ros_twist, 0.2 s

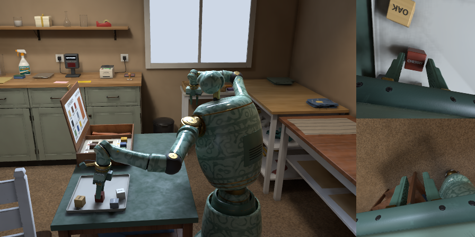R 584 -282 170, 9 -14 -99, -87 -50 -1, 30. L 213 739 43, 12 12 -99, 69 -72 -1, 44. Base. Camera -907 1364 834, 67 -67 -33, -70 -71 1

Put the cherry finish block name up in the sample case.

right_twist: {linear: {x: 0.000, y: 0.000, z: 0.000}, angular: {x: 0.00, y: 0.00, z: 0.00}}
right_gripper: {position: 0.030}
left_twist: {linear: {x: 0.000, y: 0.000, z: -0.026}, angular: {x: 0.00, y: 0.00, z: 0.00}}
left_gripper: {position: 0.044}
cmd_vel: {linear: {x: 0.000, y: 0.000}, angular: {z: 0.00}}
